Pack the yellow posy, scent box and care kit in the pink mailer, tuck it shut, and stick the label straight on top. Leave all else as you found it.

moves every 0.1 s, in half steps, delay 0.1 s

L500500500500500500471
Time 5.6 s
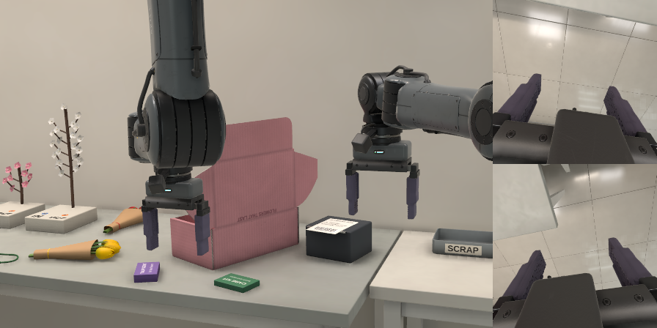C510 R555576537500600500592500462094e580524449 L462591540500600500592500462094e477524454

R509500483 L510500490504494503500
R524500457 L527500471510484506500
R536502429 L545500450515474506500
R544502416 L558500440517468502500
R549500411 L565502436518466499500
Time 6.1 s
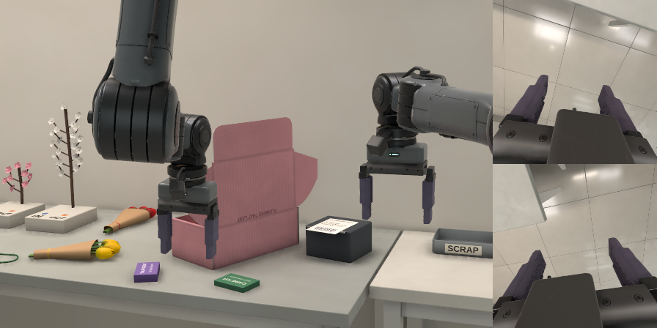C510 R561576526500600500592500462094e582526440 L469590532495600508597506476069e464520443

R550500410 L568504432516468496500
R549500411 L564506425514472492500
R550500413 L559510421514478492500
R542500424 L548514418512484493500
R532500443 L537518418510490494500
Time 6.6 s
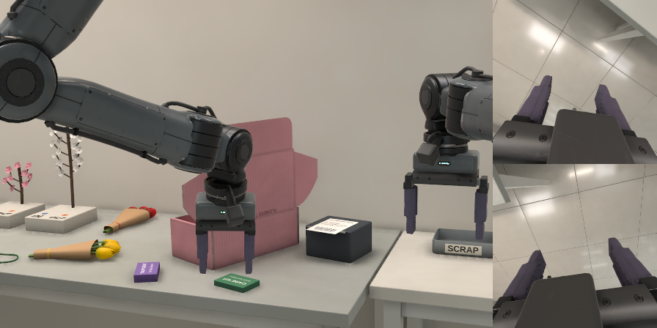C510 R574575501500600500592500462094e587526413 L486592512496598521600504503065e426507446

R520500466 L528518427509496495500
L519514444508500498500
R499502498 L510508469
L504502491502500499500
R500500500
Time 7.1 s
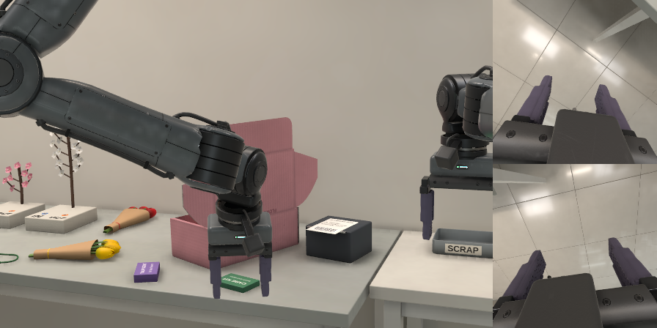C510 R578576495500600500592500462094e588524404 L492596498498596527600500506065e422506452

hold
L500500500
B501502500
B505507500
B510514500
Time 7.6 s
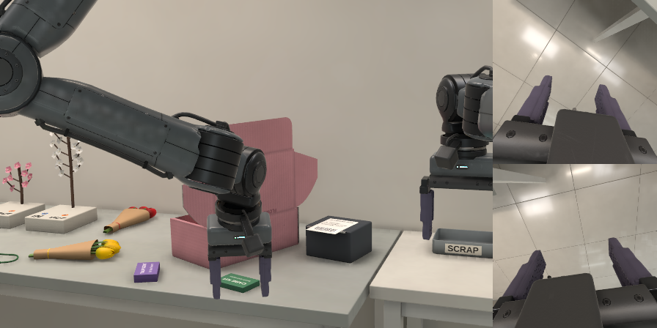C510 R577576495500600500592500462094e587524406 L491596498498596527600500506065e421506453

B515521500
B519527500
B523533500
B527539501
B530544501
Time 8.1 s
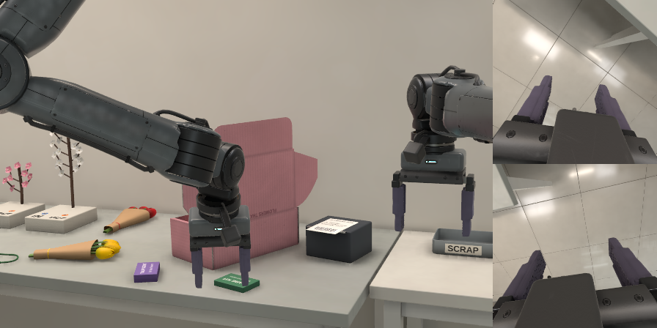C510 R566576512500600500592500462094e576524422 L480596515498596528600500506065e410506469

B533548500
B535551500
L500500500 B537553501
B538555501
B539556500
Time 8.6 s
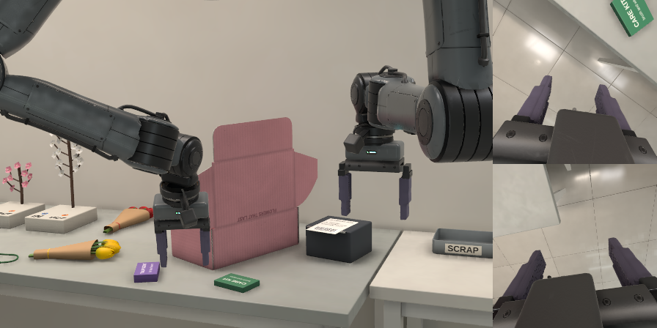C510 R549576539500600500592500462094e562524445 L463596541498596528600500506065e396506492

B539556500
B539556501
B537554501
B536552500
B534548500
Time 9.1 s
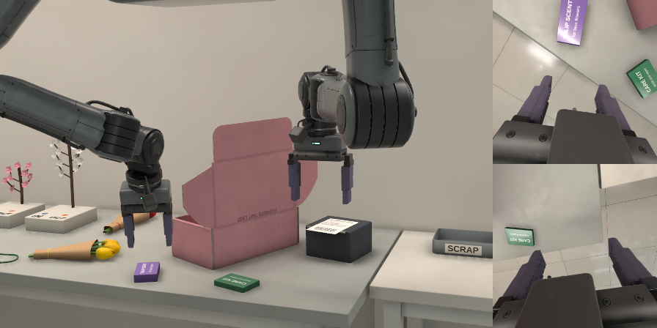C510 R529576571500600500593500462094e541524477 L443596573498596528600500506065e375506524

B531544500
B527540501
B524535501
B520529500
B516522500
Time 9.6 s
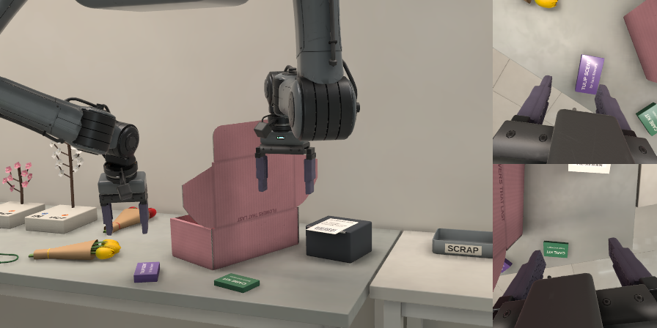C510 R513576594500600500593500462094e525524502 L427596596498596528600500506065e359506548

B511516500
B506509500
hold
hold
R502500499
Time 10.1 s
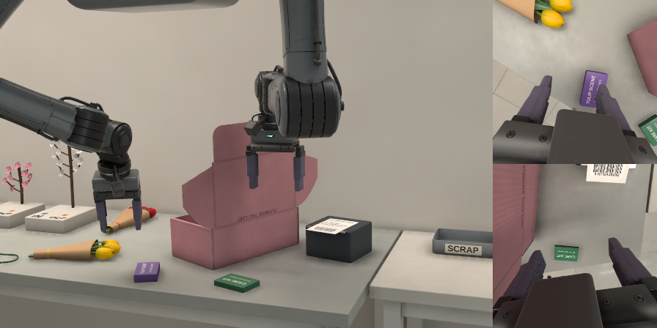C510 R510576600500600500593500462094e520524510 L424596602498596527600500506065e354506556

hold
hold
hold
R500502500 L500502500
R500512500e500512500 L500512500e500512500
R500528500e500528500 L500526500e500528500
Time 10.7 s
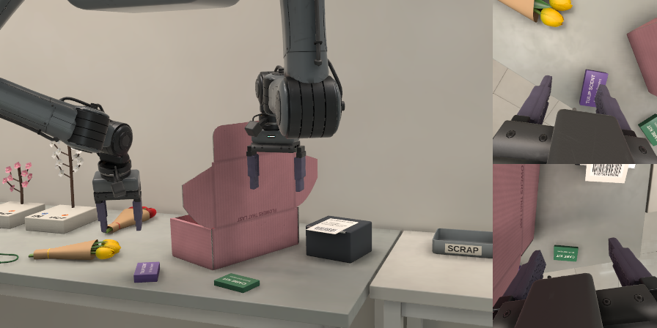C510 R510577600500600500593500462094e520525510 L424597602498596527600500506065e354507556

R500534500e500536500 L500534500e500536500
R500526500e500530500 L500528500e500530500
R500512500e500516500 L500514500e500516500
hold
hold
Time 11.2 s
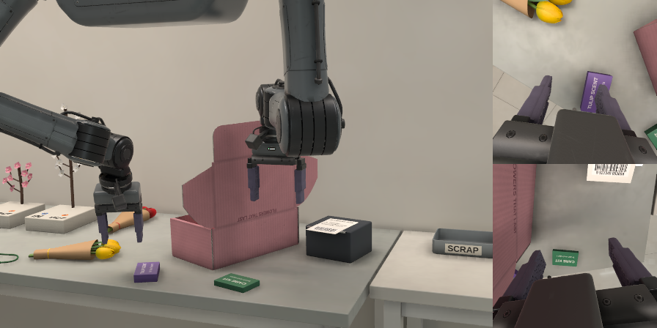C510 R510582600500600500593500462094e520531510 L424603602498596527600500506065e354513556

L516500491
L534500483
L548500475500498500500
L553500475
L543502478
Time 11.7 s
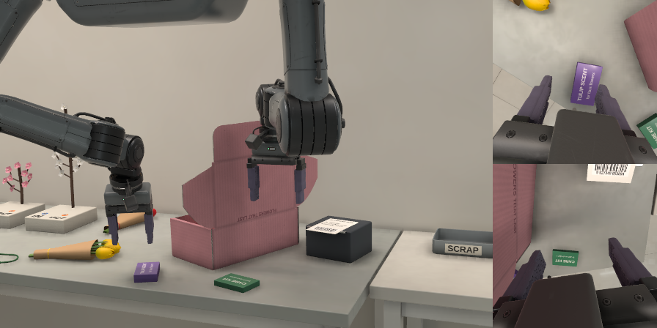C510 R510582600500600500593500462094e520531510 L433603597498596527600500507065e363518554

L529500486
L512500493
hold
L500500500
hold
L500504500
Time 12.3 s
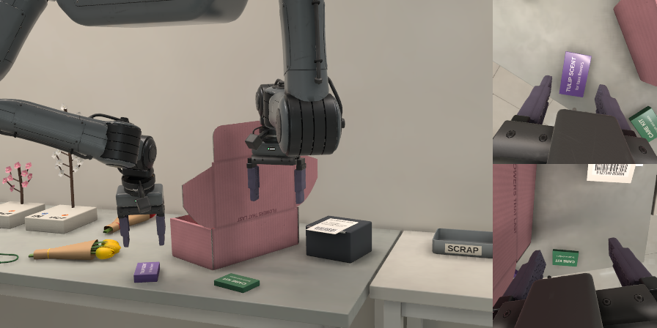C510 R510582600500600500593500462094e520531510 L437603595498596527600500507065e367520552

L500526504
L499550507
L499560507
L501560506499500498497
L501550506
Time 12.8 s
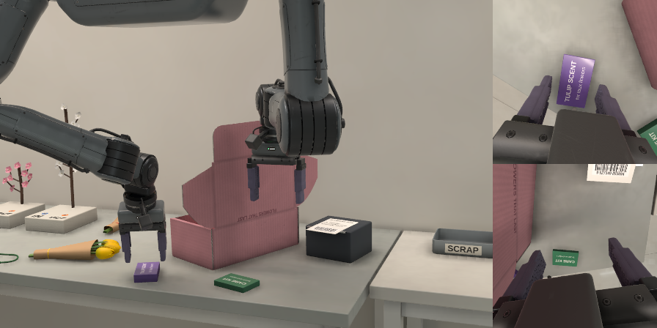C510 R510582600500600500593500462094e520531510 L437614597498596528600500507065e369521553

L498538505500500500500e508506507
L499520503e504504507
L500506500500500500497
hold
L500500500500500500497
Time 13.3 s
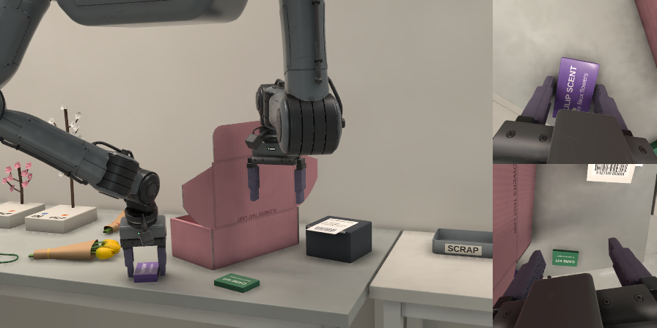C510 R510582600500600500593500462094e520531510 L437621598498596527600500507059e371522554

hold
L500498500500500500497
hold
L500500500500500500497
hold
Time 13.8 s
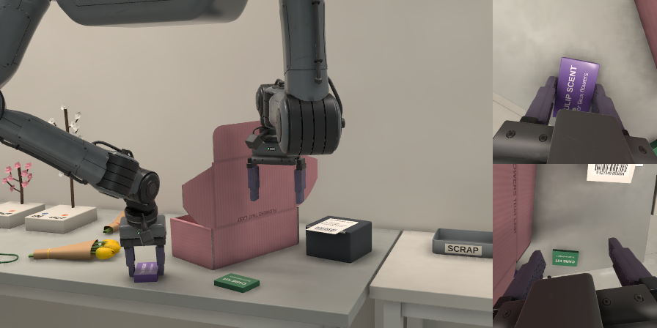C510 R510582600500600500593500462094e520531510 L437620598498596528600500507050e371522554

L500500500500500500497
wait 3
L503470496
L504438495500504500500
L516428507502516499500
L530430525503528498500
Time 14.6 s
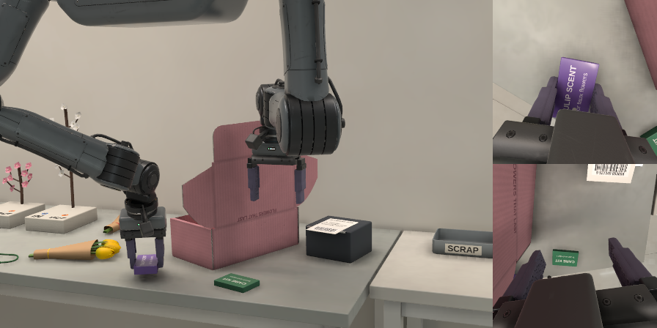C510 R510582600500600500593500462094e520531510 L438614597498596528600500506049e369521554

L542426543504540495500e479504548
L547426556503550494500
L555436566503552496500
L566448569501550497500
L576466570502548499500
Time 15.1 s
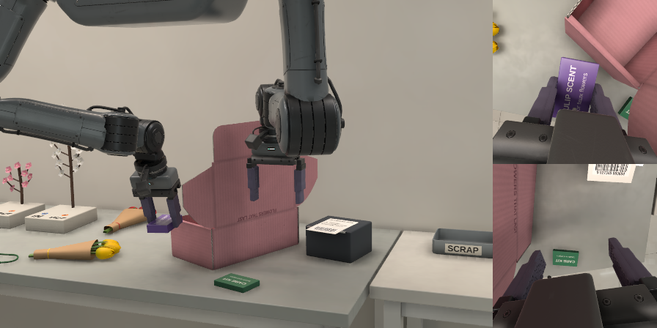C510 R509582600500600500593500462094e520531510 L449594609513595528594497467049e364522566

L578484566501544502500
L583496563498538505500
L582504557498534505500
L568506547498526505500
L547504531499518503500
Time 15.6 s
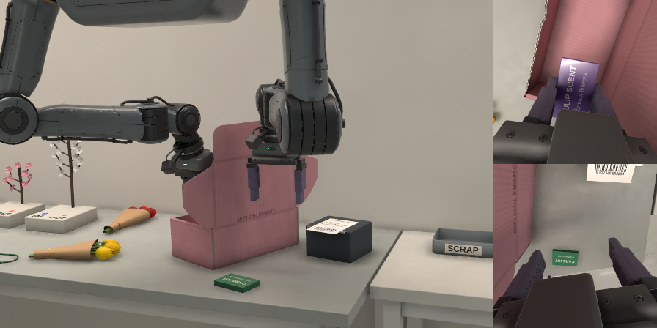C510 R510582600500600500593500462094e521531510 L473590629520596520572499431049e386532573

L525502516500510500500
L506502503500502500500
hold
hold
L500528500
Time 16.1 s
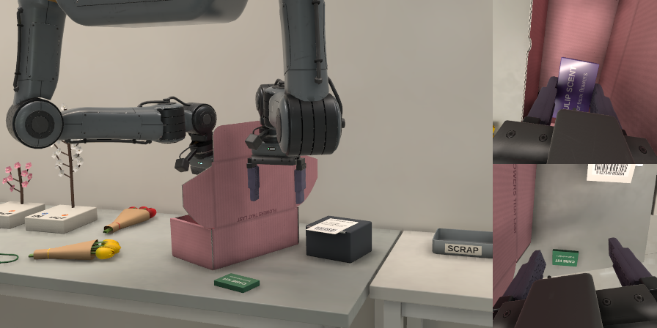C510 R510582600500600500593500462094e520531510 L477591632520596519568500427049e390533574

L501560497
L500576496
L499580498
L500578500
L501572502
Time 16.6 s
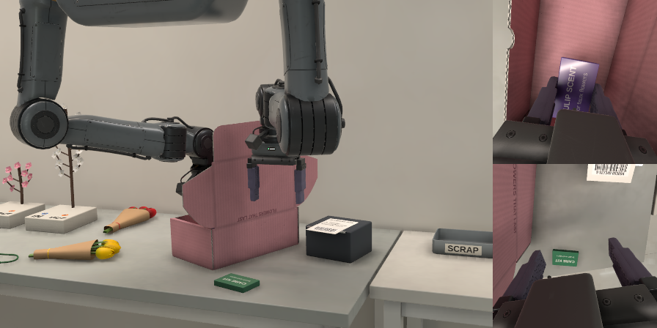C510 R510582600500600500593500462094e520531510 L477607631520596518568500427049e393533572

L500554500
L500534500500500500514
L500516500
L500504500
hold
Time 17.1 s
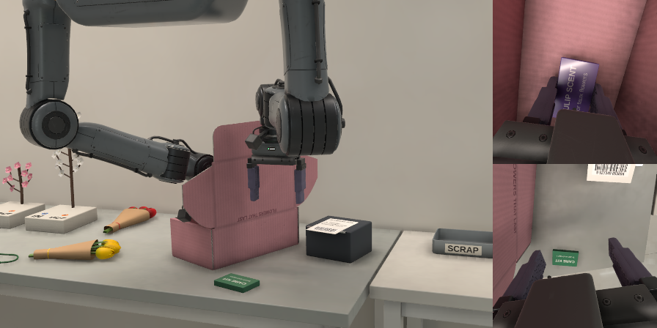C510 R510582600500600500593500462094e520531510 L478620631520596519568500427049e397534573

hold
hold
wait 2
R527504494503500498500 L500472500
R558506488507500496500 L500442500
R581508485510500497500 L502420499
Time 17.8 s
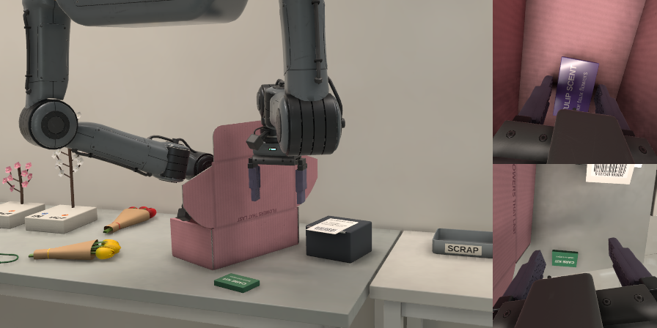C510 R514583599501600502593500462094e521530507 L477615631520596519568500427063e395533572

R590508484511500496500 L500410500500500500465
R594508484513500495500 L497418502
R596508483513498495500 L495436507497500504500
R594508484512500493500 L486460519493500508500
R591508486510500494500 L476480534489500513500
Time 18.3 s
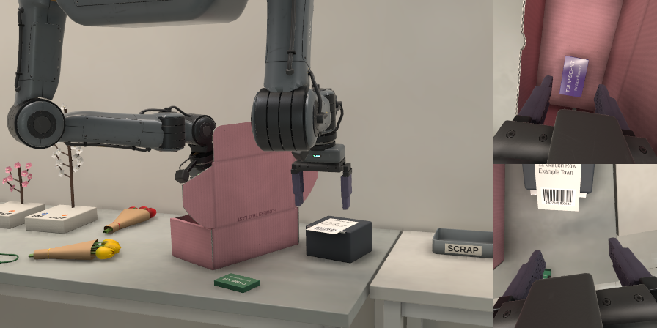C510 R539585594504599513593501463094e505527502 L477595632519597517568500427058e392533573

R575506486509500495500 L460490547483500519500
R550504491507500496500 L448492559479500523500
R526502497 L454494553481500520500
L470496540487500514500
R502500499 L484498520
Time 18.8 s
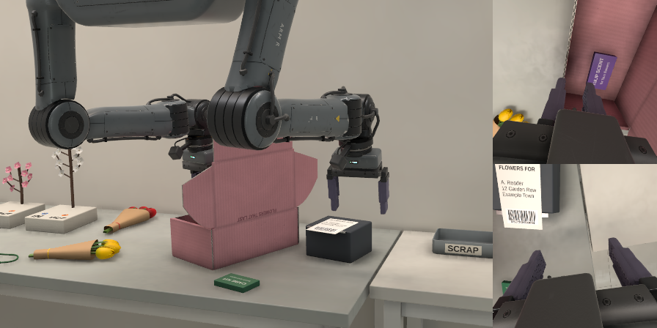C510 R553586592507598519593500463094e495527509 L466592645503600503568500427028e402534577

hold
hold
L500500500500500500500
hold
L500504500
L500518500
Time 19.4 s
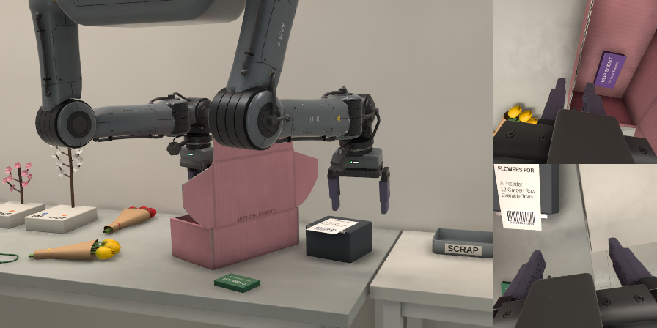C510 R554586592508598519593500463094e496527509 L464592647500600500568500427028e404534580

L500534500500500500495
L502542499
L502542499
L500536500
L500528500500500500495
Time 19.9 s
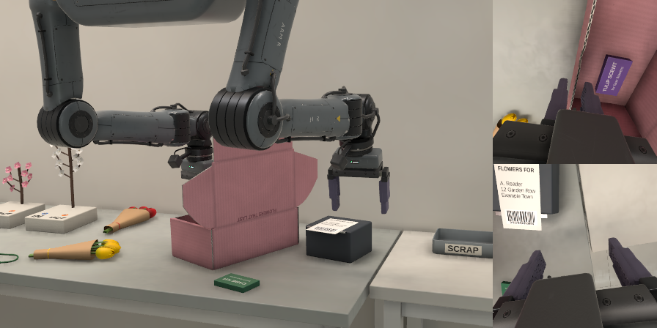C510 R554586592508598519593500463094e496527509 L464602647500600500568500427023e405534580

L500514500
L499504498500500500496
hold
L498500501500500500496
hold
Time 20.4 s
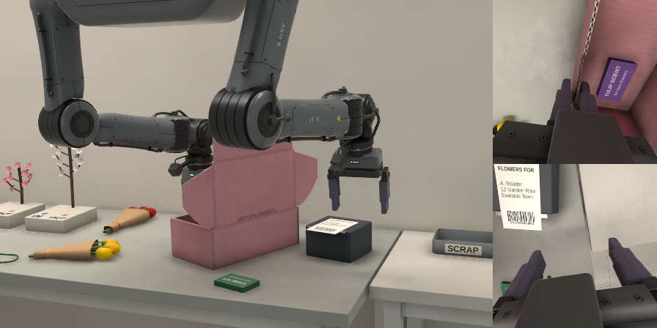C510 R554587592508598519593500463094e496527509 L464604647500600500568500427010e405534580

L500500500500500500497
hold
L500500500500500500497
hold
hold
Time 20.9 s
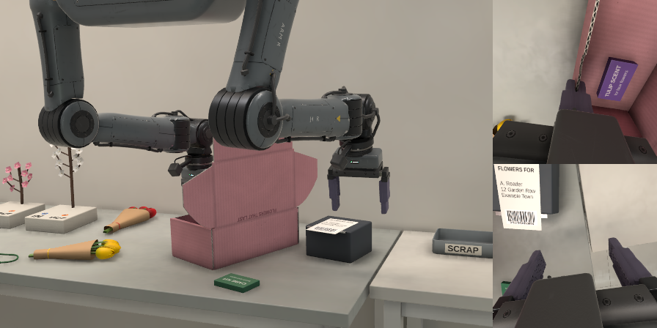C510 R554586592508598519593500463094e496527509 L464604647500600500568500426003e405534580

hold
L500494491505492504500
L501488481506482506505
L497492474505474504500
L494498473501470502500
L496498472500466500500
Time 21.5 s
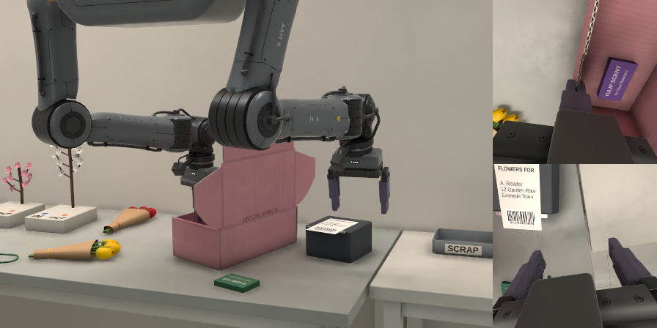C510 R554586592508598519593500463094e496527509 L464603644497600503576504435003e401534581

L498498471500464500500
L498500471500466500500
L499500469499466498500
L501500469500464500500
L502500471500464500500
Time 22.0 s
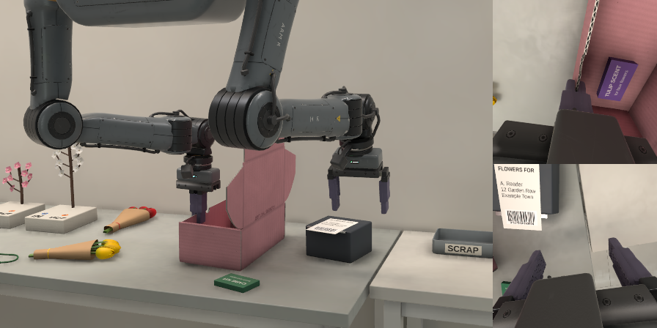C510 R554586592508598519593500463094e496527509 L463603635496600501593504464003e398534577

L503500473500464500500
L507500471500466500500
L510500474500466500500
L510500476500464500500
L511498475500464500500
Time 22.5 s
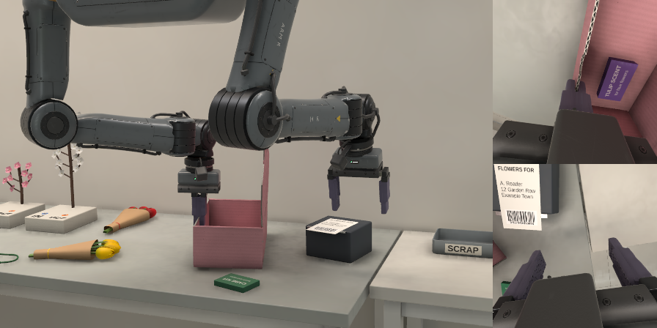C510 R554586592508598519593500463094e496527509 L465603627496600500600504498003e396534576

L514498476500466500500
L515500478500466500500
L516500480500464500500
L516500480500464500500
L517500481500466500500
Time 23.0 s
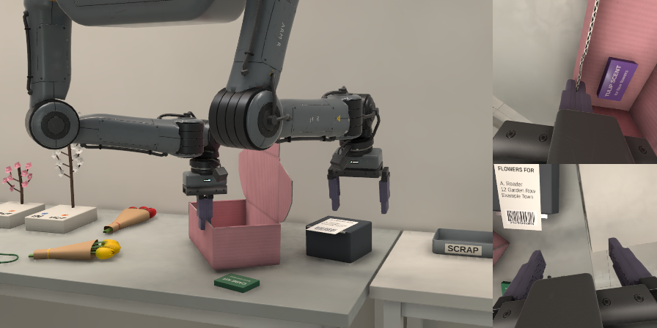C510 R554586592508598519593500463094e496527509 L469603620496600498593504536003e399534576

L519500485500464500500
L520500487500464500500
L520500487500464500500
L520500487500466500500
L522498490500466500500
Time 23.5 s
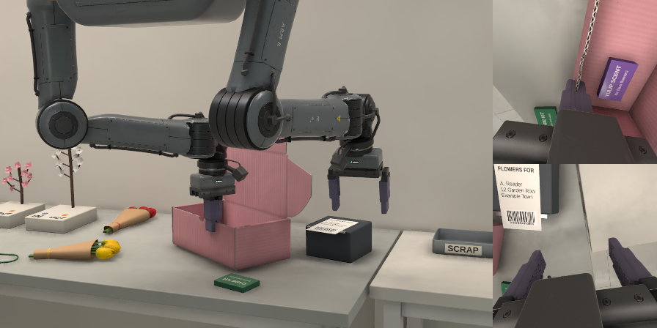C510 R554586592508598519593500463094e496527509 L473603617497600497578504563003e403534576

L523500492500464500500
L524500494500464500500
L522500495500466500500
L519500496502470499500
L514504497503474498500
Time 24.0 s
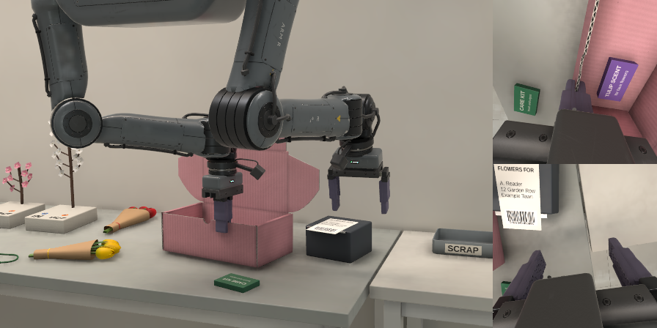C510 R554586592508598519593500463094e496527509 L480603614498600496549504587003e412534575

L511506496505480497500
L507508496505486497525
L503504496503492498500
hold
L500500500
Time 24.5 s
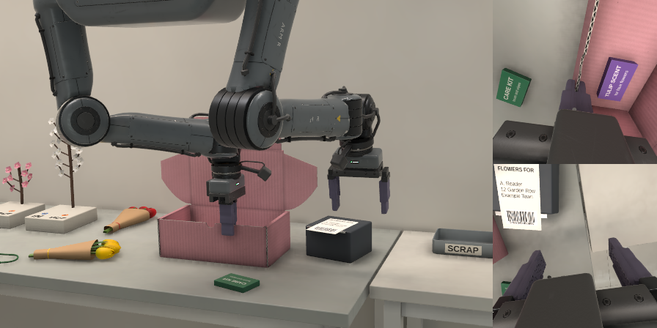C510 R554586592508598519593500463094e496527509 L482604613500600500536500593014e414533570

hold
hold
hold
hold
L501472502
L504442500500500500540
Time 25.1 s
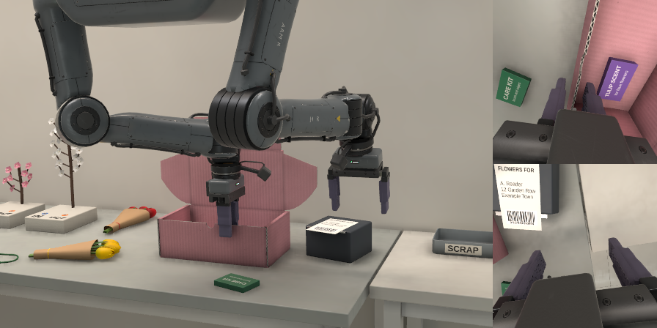C510 R554587591508598519593500463094e496527509 L483602613500600500536500593028e413533573

L504430491498500501540e452504611
L503430473497500504540e452496611
L502438446498502508540e472488598
L509448426499504510528e503484583
L510472419506508515500e528482567
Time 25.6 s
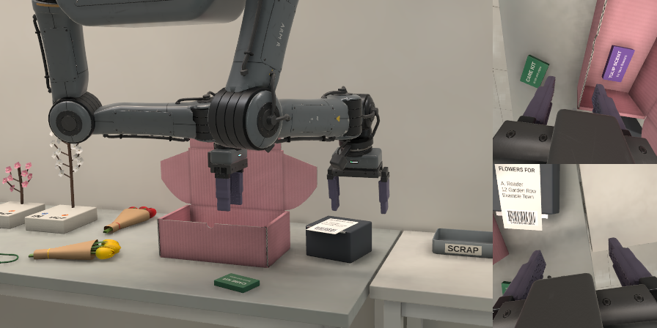C510 R554587592508598519593500463094e496527509 L484584603496600500538502593068e406532601

L507498423514512517500e546484545
L507528427517516518500
L509550431514522517500
L513564438508524514500
L513570445502524512500
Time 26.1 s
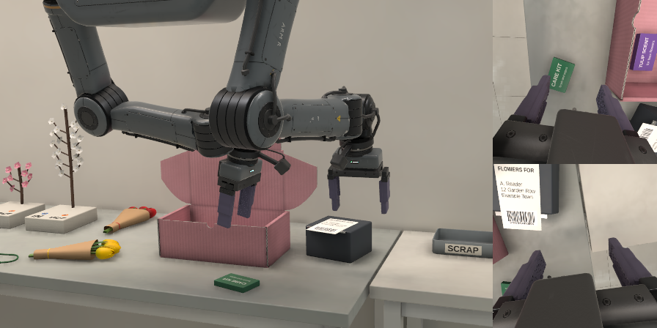C510 R554586592508598519593500463094e496527509 L487591585482597514552497586070e417530604

L511558457500520509500
L508540473500514504500
L503520489
L500506496500502500500
hold
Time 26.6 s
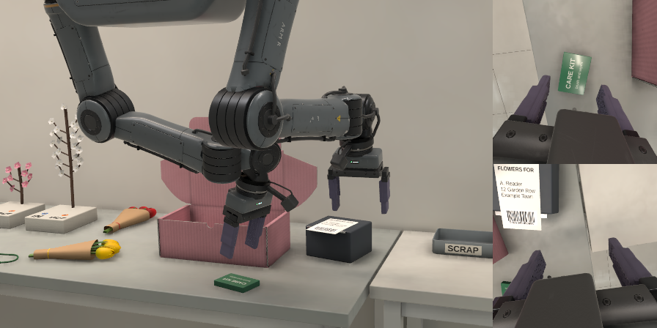C510 R554586592508598519593500463094e496527509 L489603577478596518563500578070e422532590

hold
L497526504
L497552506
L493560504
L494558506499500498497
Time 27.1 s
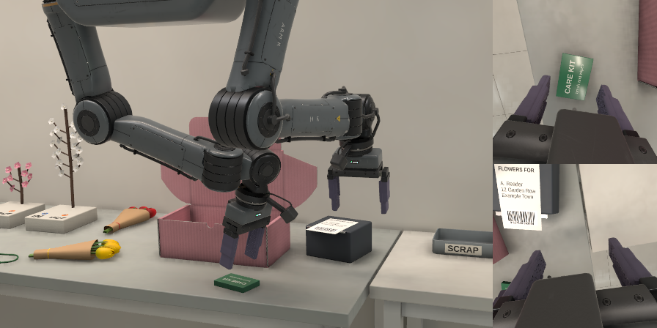C510 R554586592508598519593500463094e496527509 L488612577478596517563500578070e421532582

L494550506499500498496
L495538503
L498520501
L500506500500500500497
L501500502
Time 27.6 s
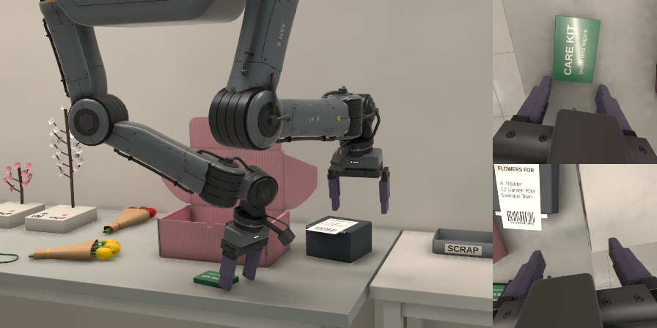C510 R554586592508598519593500463094e496527509 L487620578479596517562500578063e421532576

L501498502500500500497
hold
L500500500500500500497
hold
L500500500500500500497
